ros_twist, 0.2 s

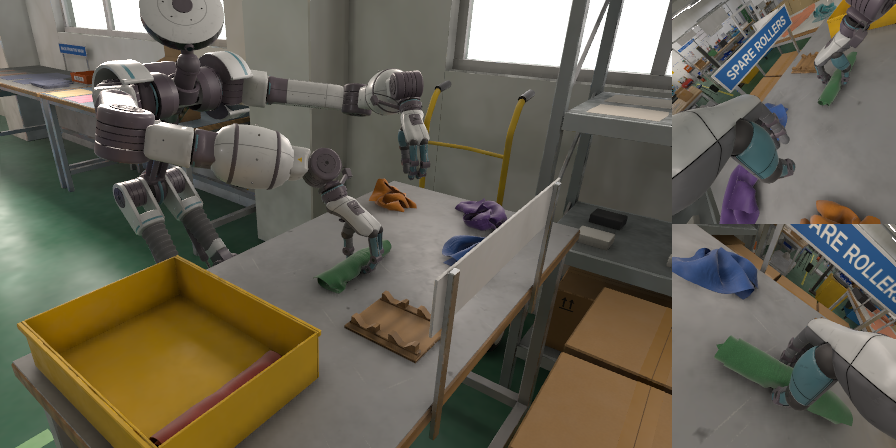R 908 -94 872, 0 0 -100, 100 -4 0, 35, tips 21 25 154, 31 80 155, 6 80 155. L 847 228 1013, 0 0 -100, -82 57 0, 30, tips 21 -33 153, 29 -83 155, 6 -83 155. Base. Camera 1516 -961 1465, -56 71 -42, 78 62 1

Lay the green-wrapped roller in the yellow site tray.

right_twist: {linear: {x: 0.000, y: 0.000, z: 0.005}, angular: {x: 0.00, y: 0.00, z: 0.00}}
right_gripper: {position: 0.020}
right_thumb: {thumb_x: 0.000, thumb_y: 0.000, thumb_z: 0.000}
right_index: {index_x: 0.000, index_y: 0.000, index_z: 0.000}
right_middle: {middle_x: 0.000, middle_y: 0.000, middle_z: 0.000}
left_twist: {linear: {x: 0.000, y: 0.000, z: 0.000}, angular: {x: 0.00, y: 0.00, z: 0.00}}
left_gripper: {position: 0.030}
left_thumb: {thumb_x: 0.000, thumb_y: 0.000, thumb_z: 0.000}
left_index: {index_x: 0.000, index_y: 0.000, index_z: 0.000}
left_middle: {middle_x: 0.000, middle_y: 0.000, middle_z: 0.000}
cmd_vel: {linear: {x: 0.000, y: 0.000}, angular: {z: 0.00}}
